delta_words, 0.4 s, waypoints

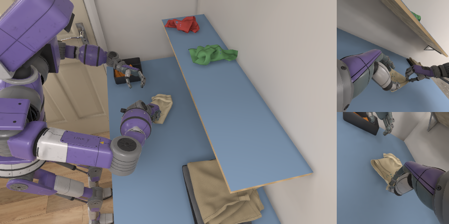R -111 884 702, 5 100 0, 39 -2 92, 0, tips 16 41 124, 21 54 123, 4 50 122, -12 60 122. L -198 805 880, 21 37 -90, -97 0 -22, 44, tips 15 -17 124, 21 -76 125, 4 -76 125, -12 -76 122. Base. Camera 1700, -2 76 65, 100 3 0

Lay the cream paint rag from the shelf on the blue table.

R right 15 up 149 away 10 cw 23 tipleft 2t502511496i500488494m500500499 L right 0 close 1t499500500i500500500m500500500r500500500 B500500500
